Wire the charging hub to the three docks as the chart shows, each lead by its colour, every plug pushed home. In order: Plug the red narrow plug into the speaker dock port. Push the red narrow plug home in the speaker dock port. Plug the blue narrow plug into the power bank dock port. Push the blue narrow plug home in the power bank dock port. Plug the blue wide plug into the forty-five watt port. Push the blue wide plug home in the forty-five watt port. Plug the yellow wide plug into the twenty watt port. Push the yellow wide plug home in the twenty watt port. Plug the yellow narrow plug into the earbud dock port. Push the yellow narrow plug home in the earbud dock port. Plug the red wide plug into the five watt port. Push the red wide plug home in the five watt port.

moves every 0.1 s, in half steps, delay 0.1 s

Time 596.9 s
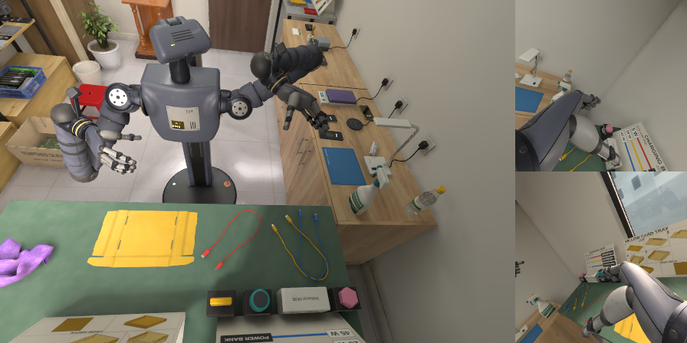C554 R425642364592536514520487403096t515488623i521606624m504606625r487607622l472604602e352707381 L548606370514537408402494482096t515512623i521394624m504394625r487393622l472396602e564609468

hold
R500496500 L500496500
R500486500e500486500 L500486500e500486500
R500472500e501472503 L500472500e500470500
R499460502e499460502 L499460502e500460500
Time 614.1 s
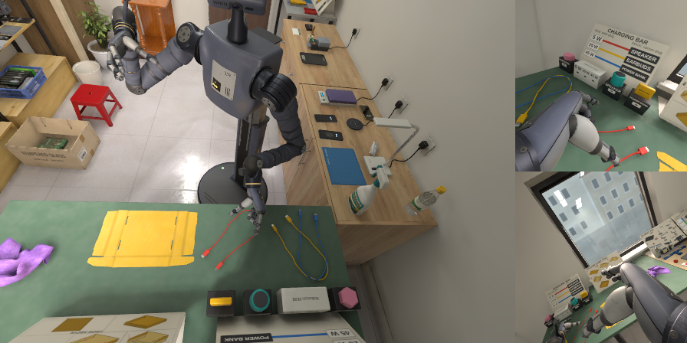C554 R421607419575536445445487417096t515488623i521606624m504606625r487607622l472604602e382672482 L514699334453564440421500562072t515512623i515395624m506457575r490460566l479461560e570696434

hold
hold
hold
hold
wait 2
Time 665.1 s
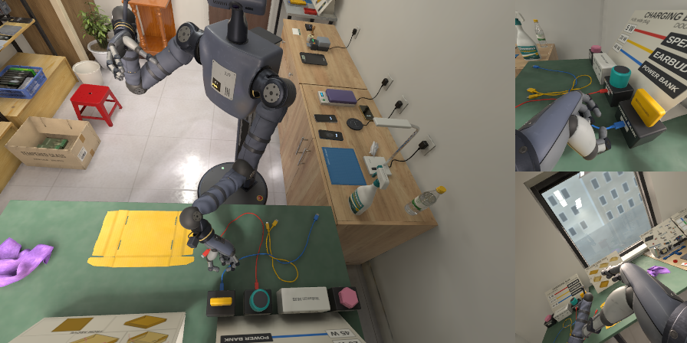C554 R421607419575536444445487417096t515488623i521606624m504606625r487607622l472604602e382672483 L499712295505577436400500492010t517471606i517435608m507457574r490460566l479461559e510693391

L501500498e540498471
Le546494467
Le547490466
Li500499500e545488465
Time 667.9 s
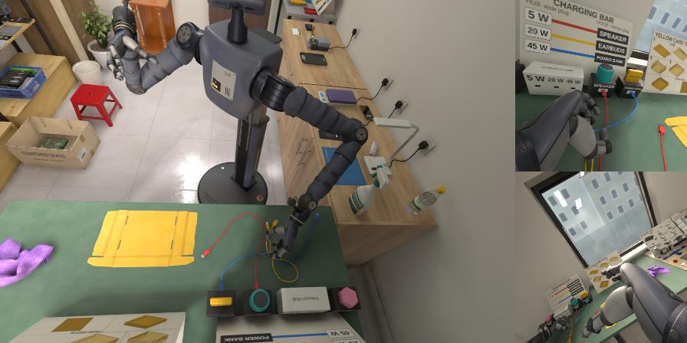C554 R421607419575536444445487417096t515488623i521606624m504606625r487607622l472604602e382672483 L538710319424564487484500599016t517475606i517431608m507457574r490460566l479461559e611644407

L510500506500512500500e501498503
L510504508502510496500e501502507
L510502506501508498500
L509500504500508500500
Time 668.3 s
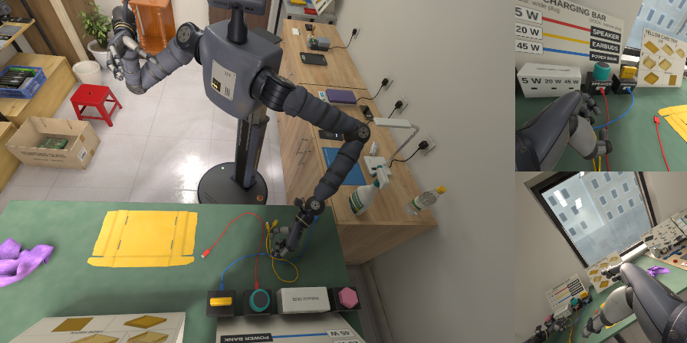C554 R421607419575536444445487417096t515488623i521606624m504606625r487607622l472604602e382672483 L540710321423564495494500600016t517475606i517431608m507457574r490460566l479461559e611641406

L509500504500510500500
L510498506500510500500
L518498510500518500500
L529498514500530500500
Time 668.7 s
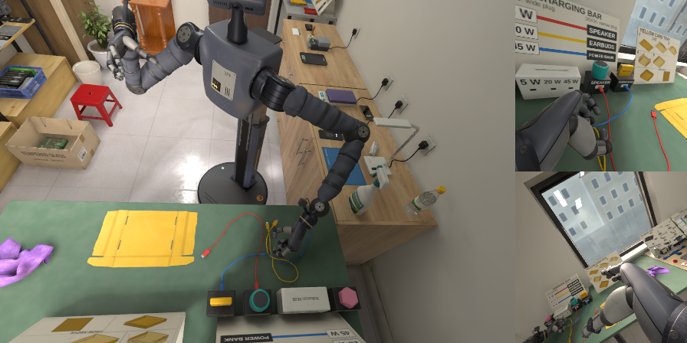C554 R421607419575536444445487417096t515488623i521606624m504606625r487607622l472604602e382672483 L542710322423564501502500600016t517475606i517431608m507457574r490460566l479461559e611642408

L534498517500536500500
L535500519499538497500e494518498
L533498518499540497500e491528496
L535498519499538497500e489532491
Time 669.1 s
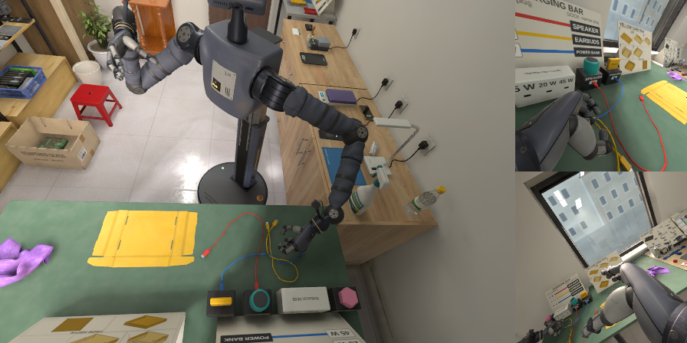C554 R421607419575536444445487417096t515488623i521606624m504606625r487607622l472604602e382672483 L550710327427565521528501596016t517475606i517431608m507457574r490460566l479461559e611644408

L535500519500538496500e486530486
L535500519500538496500
L533500518498538495500
L533500518496538494500
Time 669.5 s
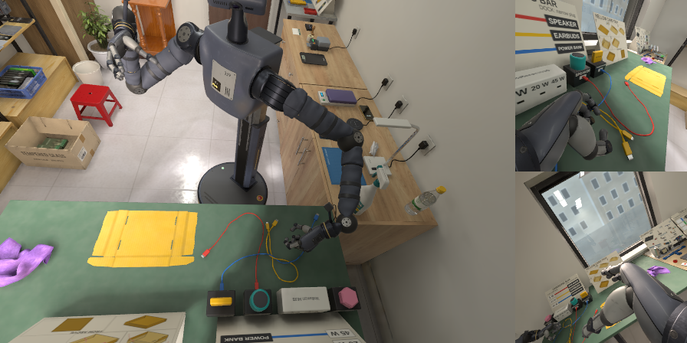C554 R421607419575536444445487417096t515488623i521606624m504606625r487607622l472604602e382672483 L559710332440568542557500582016t517475606i517431608m507457574r490460566l479461559e608649403

L533498518495538496500
L533498518495538496500
L533500520496538494500
L533500520495538496500
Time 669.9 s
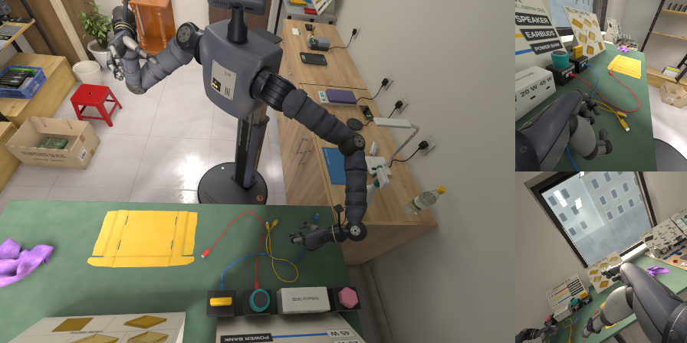C554 R421607419575536444445487417096t515488623i521606624m504606625r487607622l472604602e382672483 L566710336454571553576501565016t517475606i517431608m507457574r490460566l479461559e607647397

L533498518495538496500
L533498518493538495500
L533500520491536496500
L531500519493536497500
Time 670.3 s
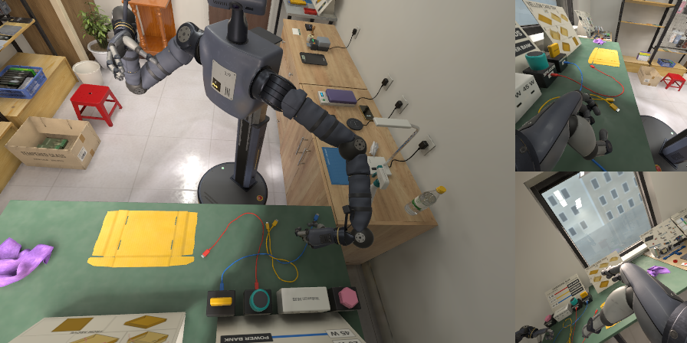C554 R421607419575536444445487417096t515488623i521606624m504606625r487607622l472604602e382672483 L575710341473575560591500541016t517475606i517431608m507457574r490460566l479461559e605644390

L533500520493538497500
L532500518490538498500
L533502520490536498500
L533502520490536498500
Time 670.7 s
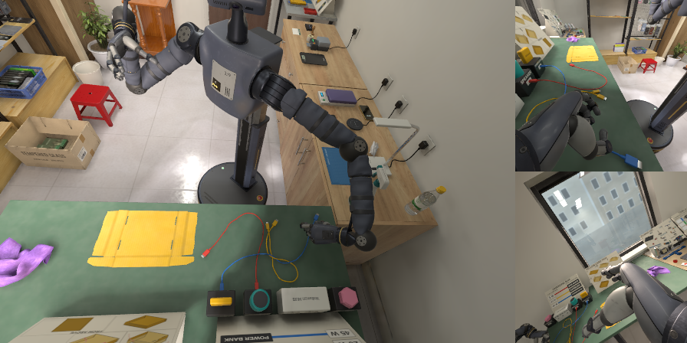C554 R421607419575536444445487417096t515488623i521606624m504606625r487607622l472604602e382672483 L582711345491580559599501514016t517475606i517431608m507457574r490460566l479461559e603641387

L533502520490536498500
L531504519489536500500
L531508519490536502500
L531510519490536502500
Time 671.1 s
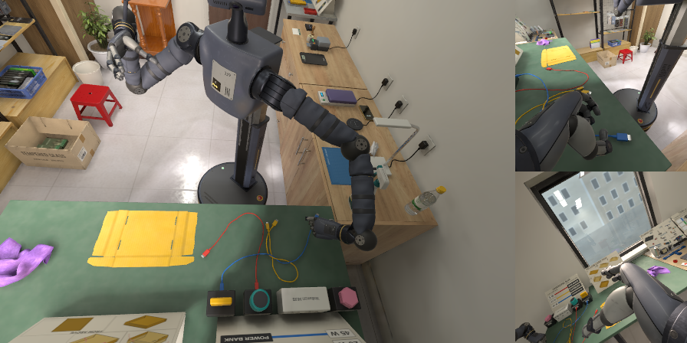C554 R421607419575536444445487417096t515488623i521606624m504606625r487607622l472604602e382672483 L590712349507585553599500486016t517475606i517431608m507457574r490460566l479461559e604639386

L523516516490536502500
L515526511490534502500
L507524505493526501500
L502516501495518502500
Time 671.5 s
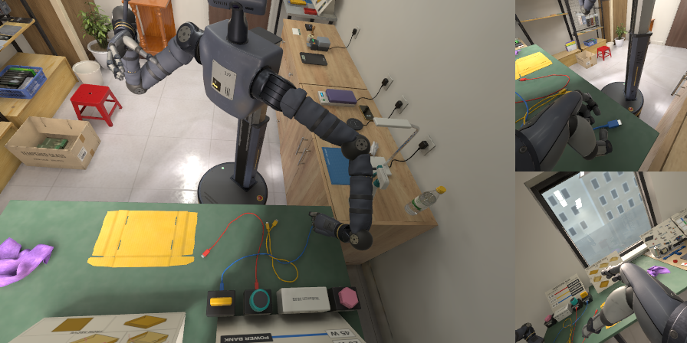C554 R421607419575536444445487417096t515488623i521606624m504606625r487607622l472604602e382672483 L595716352518588543592500461016t517475606i517431608m507457574r490460566l479461559e604638386

L500510500497510501500
hold
hold
L499510513500502500500
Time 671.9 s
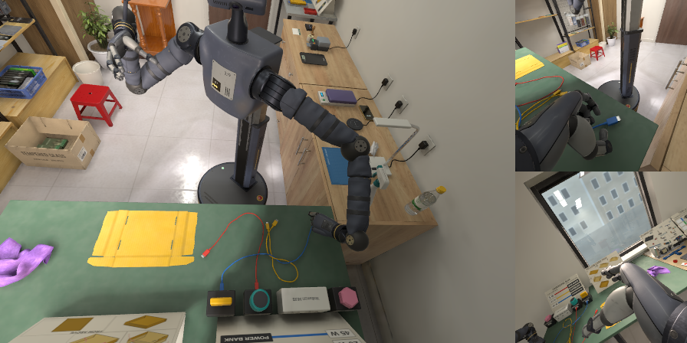C554 R421607419575536444445487417096t515488623i521606624m504606625r487607622l472604602e382672483 L596718352520589541590500455016t517475606i517431608m507457574r490460566l479461559e603638385

L499522528500504500500
L499538532500504500500
L500550530500506500500
L499546517
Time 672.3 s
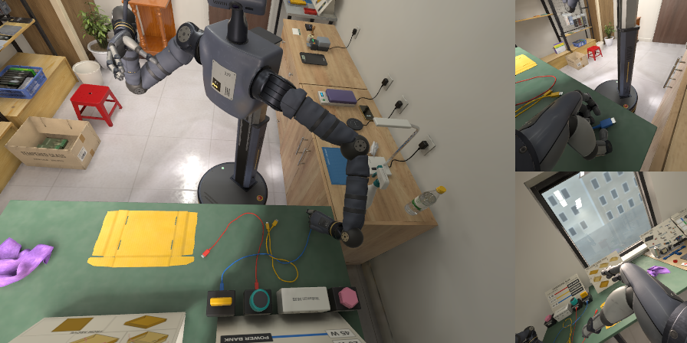C554 R421607419575536444445487417096t515488623i521606624m504606625r487607622l472604602e382672483 L595725357521589540588500453016t517475606i517431608m507457574r490460566l479461559e604640387

L500530504500504500500
L500514500
L500508500i499499500
Lt498501501
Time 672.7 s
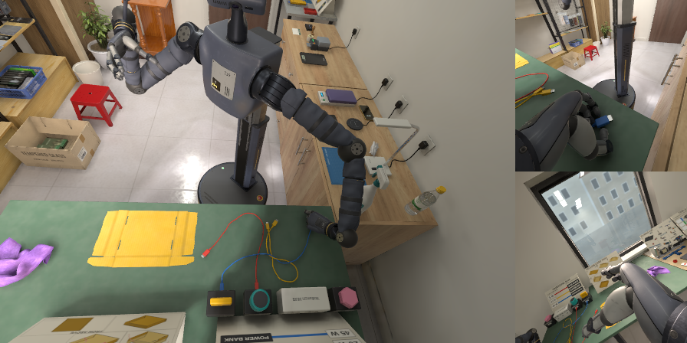C554 R420607419575536444445487417096t515488623i521606624m504606625r487607622l472604602e382672483 L595729359523589540587500450016t518475606i518432607m507457574r490460566l479461559e603643387

hold
Lt499496501i500503501
Li500504501
hold
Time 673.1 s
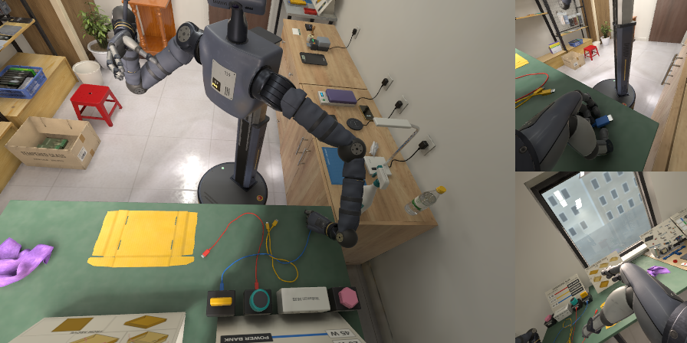C554 R420607419575535444445487417096t515488623i521606624m504606625r487607622l472604602e382672483 L595729359523589540587500450015t519474606i517433607m507457574r490460566l479461559e603643387

Lt498497500i500504501
Lt498497500i500504501
Li500504501
Lt499497500i501504500
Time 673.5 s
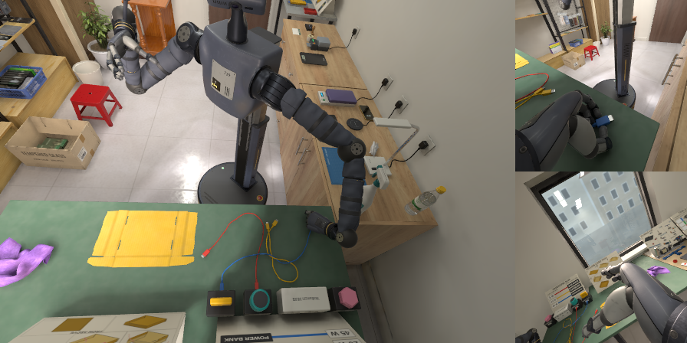C554 R420607419575535444445487417096t515488623i521606624m504606625r487607622l472604602e382672483 L595729359523589540587500450009t519471606i518437607m507457574r490460566l479461559e603643386

Lt499497500i501504500
Lt499497501i500504501
Lt499498500i500502500
Lt500491496i501508496m500500498r500499498l500499498
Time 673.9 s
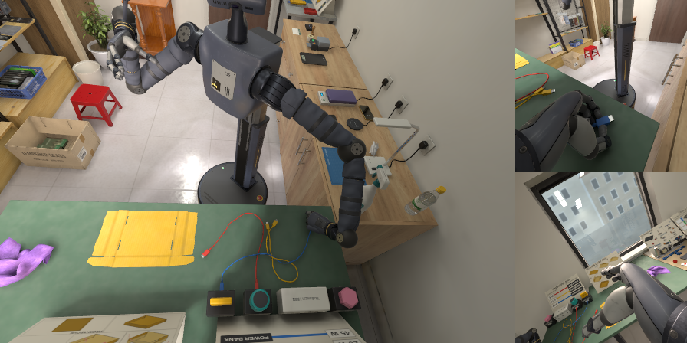C554 R420607419575535444445487417096t515488623i521606624m504606625r487607622l472604602e382672483 L595729358523589540587500450005t519469606i518441607m507457574r490460566l479461559e603643386

Lt501483491i503515491m500500497r500500497
Lt501481490i503517489m500500497r500500497l501500497
Lt501480489i504519489m500500497r500500497l501500498
Lm500500497r500500497l501499498
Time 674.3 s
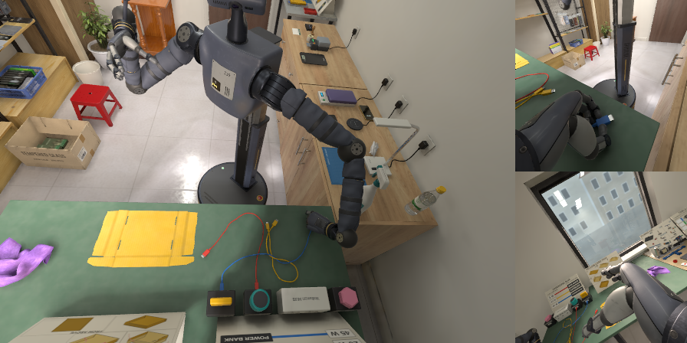C554 R420607419575535444445487417096t515488623i521606624m504606625r487607622l472604602e382672483 L595730358522589540587500450004t519467606i519441607m507457571r490460563l479461557e603643386

Lm500500497r500500497l500500498
hold
L502506501m500500497r500499497l500500498
L502502501
